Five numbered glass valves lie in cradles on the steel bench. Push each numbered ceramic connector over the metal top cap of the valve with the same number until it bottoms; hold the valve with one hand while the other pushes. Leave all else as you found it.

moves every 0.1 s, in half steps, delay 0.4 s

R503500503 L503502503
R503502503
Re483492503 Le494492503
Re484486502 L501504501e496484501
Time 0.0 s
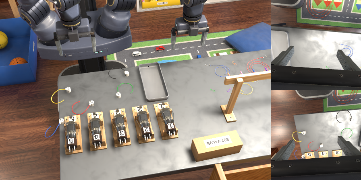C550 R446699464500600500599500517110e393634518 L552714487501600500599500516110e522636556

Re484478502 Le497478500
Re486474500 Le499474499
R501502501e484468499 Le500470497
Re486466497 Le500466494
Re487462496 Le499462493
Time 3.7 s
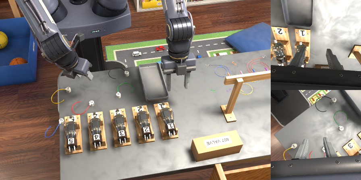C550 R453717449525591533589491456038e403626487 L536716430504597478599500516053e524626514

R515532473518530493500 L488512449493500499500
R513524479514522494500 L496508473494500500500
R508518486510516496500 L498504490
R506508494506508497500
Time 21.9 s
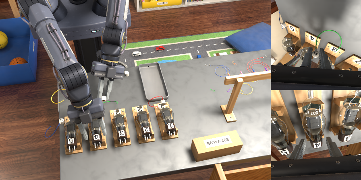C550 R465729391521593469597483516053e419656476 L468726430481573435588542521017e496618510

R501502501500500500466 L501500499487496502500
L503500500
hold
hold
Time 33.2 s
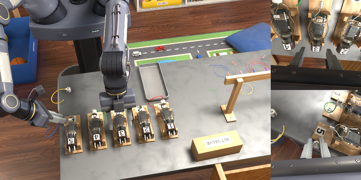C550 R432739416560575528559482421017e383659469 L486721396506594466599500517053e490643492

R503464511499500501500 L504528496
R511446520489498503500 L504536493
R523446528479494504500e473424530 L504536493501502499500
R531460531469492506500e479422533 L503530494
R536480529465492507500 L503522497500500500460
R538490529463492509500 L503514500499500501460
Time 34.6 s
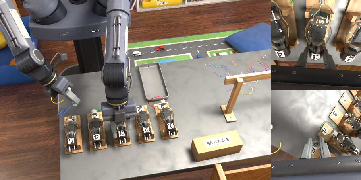C550 R446726427550586494570455445017e384629483 L487730393506594466599500516034e490651488

R544502504462492507500
R545502502463492509500
R547502504463492509500
R545500502463492506500
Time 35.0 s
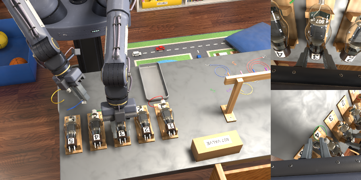C550 R454725429546585474576447463017e391623488 L487730393506594466599500516034e489651488

R544500504462492507500
R545500502462492507500
R548500505462492507500
R545500505465492507500
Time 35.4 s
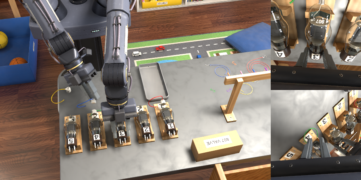C550 R463725429544578455581444482017e404620493 L487730393506594466599500516034e489651488

R540498505468492507500
R531500503473494504500
R523500503480496503500
hold
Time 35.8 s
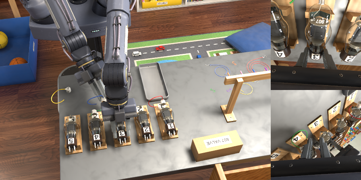C550 R472725429544566438584446502017e421621500 L487730393506594466599500516034e489651488

R506500503496500501500
hold
hold
hold
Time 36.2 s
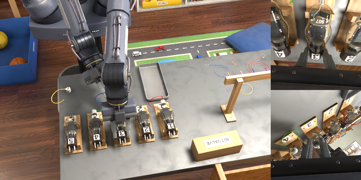C550 R477725429544556430585450514017e433625506 L487730393506594466599500516034e489651488

hold
R501502501
R503504500
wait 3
R510512498501500501500
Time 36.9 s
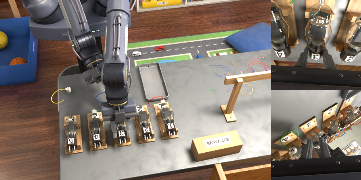C550 R478725429544556430585450514017e434625507 L487730393506594466599500516034e489651488

R518524496503498500500
R524532493503498500500
R523532491503498500500
R515522490501498501500
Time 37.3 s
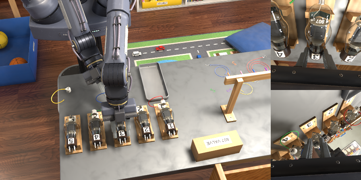C550 R478725429544556430585450514017e435626506 L487730393506594466599500516034e489651488

R510512490
R506504494
hold
hold
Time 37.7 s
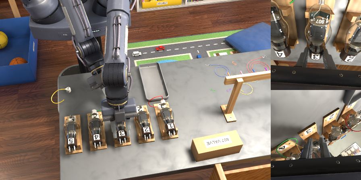C550 R482731427545557431585450514017e437630503 L487730393506594466599500516034e489651488

hold
R503502497
R503504494
R504504493
R504502493
hold
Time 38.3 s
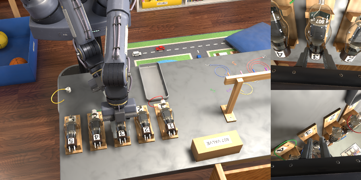C550 R482732426545558432586450514017e437632502 L487730393506594466599500516034e489651488

R501502496
hold
hold
hold
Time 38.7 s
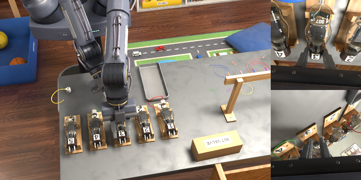C550 R483732425545557432585450515017e437633501 L487730393506594466599500516034e489651488

R501502496
R503502491 L501504507
R503502489 L500504511
R503502486 L500504514
R504502482 L499506516
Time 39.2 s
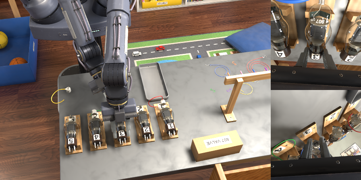C550 R483732424545557432585450515017e437633501 L487730393506594466599500516034e489651488

R504502482497502500500 L499508518
hold
L499508516
R503500489 L500508511
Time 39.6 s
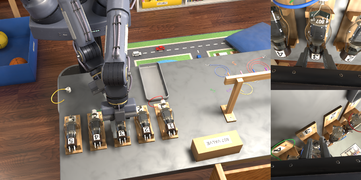C550 R483732423545558432585450515017e436633500 L487730393506593465599500516034e489650488

R501500493 L500506508
R501502499 L501506504
R500502503 L501502501
L503502500
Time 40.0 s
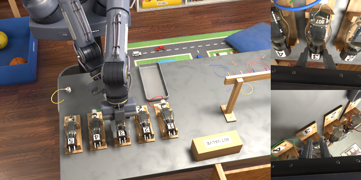C550 R483732423545558432586450515017e436633500 L487730393506593464599500516034e489649489

hold
hold
hold
R501502504501500501517 L501502501500500500519
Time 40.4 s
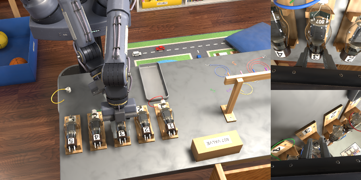C550 R483732422545557431585450515017e437633500 L487730393506594466599500516034e489651488

hold
hold
hold
R501502504
hold
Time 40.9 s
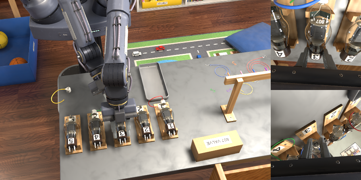C550 R483732422545557431586450515017e437633500 L487730393506594467599500516034e489652488

hold
hold
hold
hold
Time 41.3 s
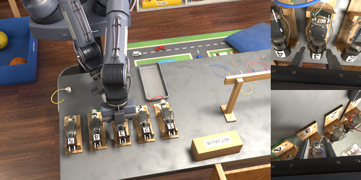C550 R483732423545557432586450515034e437633501 L487730392506594467599500516053e489652488

hold
hold
L503500506
hold
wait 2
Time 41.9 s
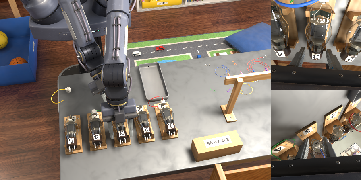C550 R483732423545557432586450515034e437633501 L487730392506594467599500516053e489652488

R499496521500502500504e487486502 L499484510
R493490541501502499500e485472513 L503464517
R482488552513504496500 L524442524501500501500
R469494546524510493500 L551442525504500501500
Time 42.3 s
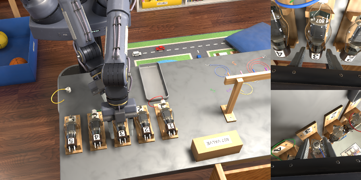C550 R483732423545557432586450515034e437633501 L487730393506594467599500516053e489652488

R462500533534514491500 L579464522509500503500
R462504524537514491500 L591494519511502503500
R462504519538514490500 L581514515510500501500
R462506522538514490500 L552520509507500501500
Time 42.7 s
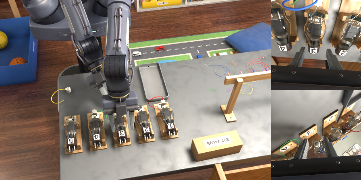C550 R480730430545560434585448510038e436629504 L490722396506594467599500516053e490646490

R462504522538514490500 L526512505
R462504522537514491500
R463504520535514490500
R462504522538514490500 L503502503
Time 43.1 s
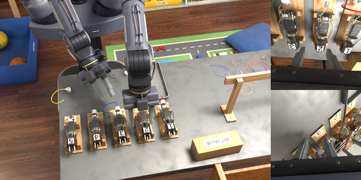C550 R472730435543572446581442487038e424623500 L505720398504596473599500516053e499646491

R463502520538514490500
R463502520538514490500
R465502522537514488500
R465500522537514488500
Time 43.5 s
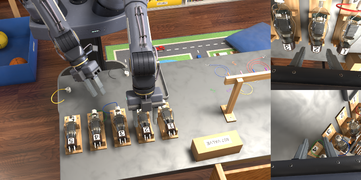C550 R464731439544581461574443464038e409620495 L507721399504597474599500516053e501648491

R465500522538514490500
R463500520538514490500
R463502520538514490500
R465500522538514490500
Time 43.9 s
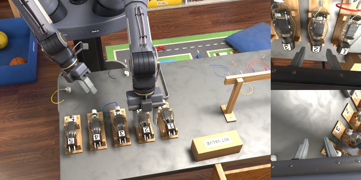C550 R457731442547585477566448445038e395621490 L508721399504597474599500516053e501648491

R466500520537514491500
R466498520535514490500
R466500520535514490500
R465498519537514488500
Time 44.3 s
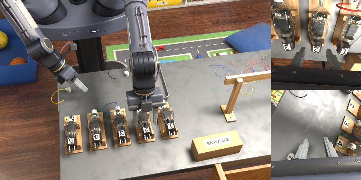C550 R449731446552585494556461427038e384623488 L507721399504597474599500516053e501648491

R465498519538514490500
R466498517535514490500
R476498516527510493500
R483498511518506496500
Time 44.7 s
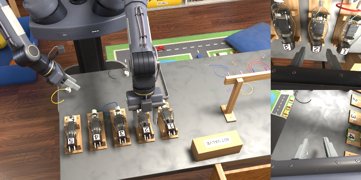C550 R440730451559580512544480413038e376626486 L507721399504597474599500516053e501648491

R493500507
R499502504503502500500
hold
hold
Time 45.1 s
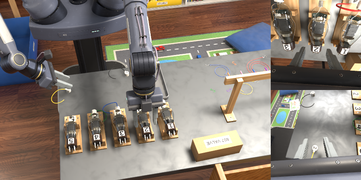C550 R434730454566571523536497407038e370629485 L507721399504597474599500516053e501648491

R500518500
R500534500
R500540500
R501534501
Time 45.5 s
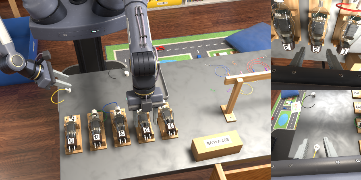C550 R433730454567570524534500406038e369630485 L508721399504597474599500516053e501648491

R501528501
R501526501
R501516501
hold
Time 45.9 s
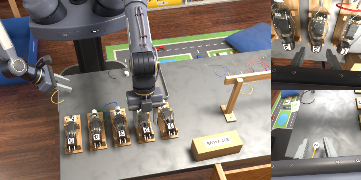C550 R433735454567570524535500406038e369633482 L507721398504597474599500516053e501648491

hold
R503500503501498501462
hold
R501502501500500500500
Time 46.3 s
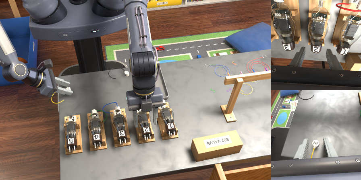C550 R433740454567570524535500406038e369636480 L507721399504597474599500516053e501648491

R500502503
hold
hold
hold
hold
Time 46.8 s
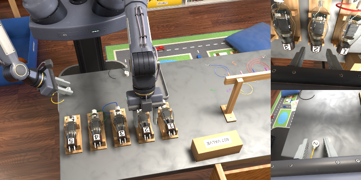C550 R433740454566571525535500406034e369637480 L508721399504597474599500516053e501648491

R504480501 L503516500
R506458500496498501500 L503528497
R520442497487494504500 L503538494
R532444493479490507500 L503534494
R547462490470486507500 L503532497
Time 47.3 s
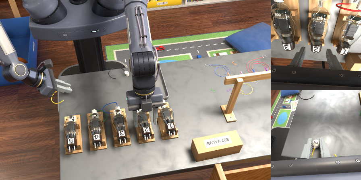C550 R433740454566570525535500406017e369637480 L507721399504597474599500516053e501648491

R551486485466486509500 L503522497499500499460
R554500485463486509500 L501514499500500500460
R555502484462484510500 L501506501500500500460
R555502484462484510500 L501502504500500500460
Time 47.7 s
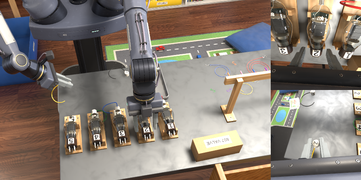C550 R436730453564574522538494408017e372628485 L508728397504597475599500516053e501653489

R555500484462484510500 L499500504500500500466
R552500484463486509500
R552500484465486510500
R552500484465486510500
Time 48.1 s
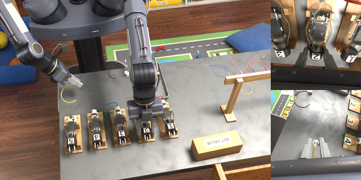C550 R446728450557581509549475416017e380624487 L508731396504597475599500516034e501656488

R555498484463484509500
R555498484463484509500
R555498484463484509500
R555496484465486510500
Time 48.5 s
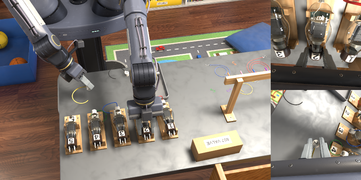C550 R457728446551586493560459431017e391622489 L508730396505597475599500516034e501656488

R556498483462486510500
R555496484462486510500
R556498485462484510500
R555496484465484510500
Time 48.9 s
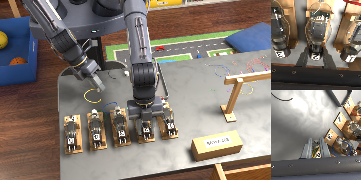C550 R468727442547585477569448451017e403621492 L508730396505597475599500516034e501656488

R555496484465484510500
R555494484463486509500
R556496485463486509500
R556496485463486509500
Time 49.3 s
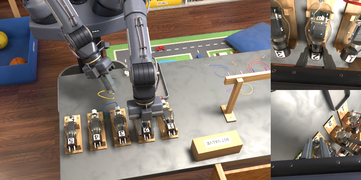C550 R479726438545580460578443473017e419621499 L508730396505597475599500516034e501656488

R552496487466486509500
R540496491473490507500
R528498494482492504500
R514500497490496502500
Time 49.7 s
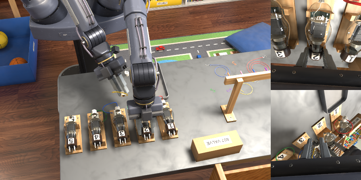C550 R490725434545571446583445496017e435625507 L508730396505597475599500516034e501656488

hold
hold
R503500503
R504502501
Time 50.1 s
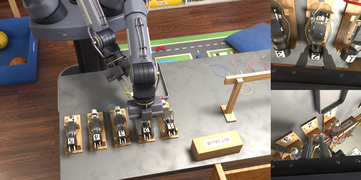C550 R498724432546562437585450513017e445631515 L508730396504597475599500516034e501656488

R510514498
R517526494
R521534493500502500500
R523534491
R517524489
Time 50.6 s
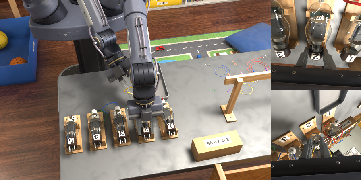C550 R499724432547561436585450515017e446631515 L508730396505597475599500516034e501656488

R510512487
R504504493
hold
hold
